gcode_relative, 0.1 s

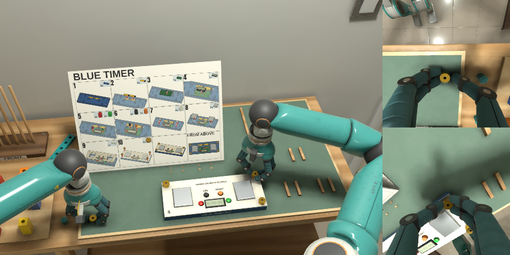R 457 -246 52, -2 -2 -100, -71 -70 3, 10, tips 0 -13 145, 12 14 146, -12 14 146. L 468 217 26, 0 -2 -100, 25 97 -2, 21, tips 0 19 146, 12 -19 147, -12 -18 147. Base. Camera -124 135 985, 63 -21 -74, -31 -95 1

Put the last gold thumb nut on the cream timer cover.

T1 G91 G1 X0.0 Y0.0 Z0.0 A0.0 B0.0 C0.0 S0.0
T2 G91 G1 X0.0 Y0.0 Z1.0 A0.0 B0.0 C0.0 S10.5
